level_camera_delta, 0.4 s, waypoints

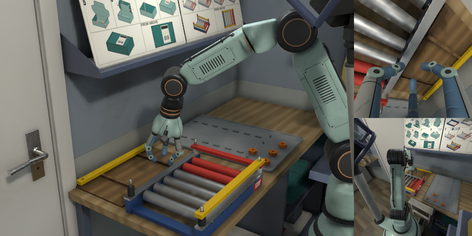R -48 581 1143, -16 98 11, -80 -19 57, 40, tips 0 -28 147, 24 14 146, -23 14 146. Base. Camera 1527, 0 37 93, 100 1 0

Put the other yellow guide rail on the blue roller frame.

R373542598512501516499t500500500i499500500m500501500
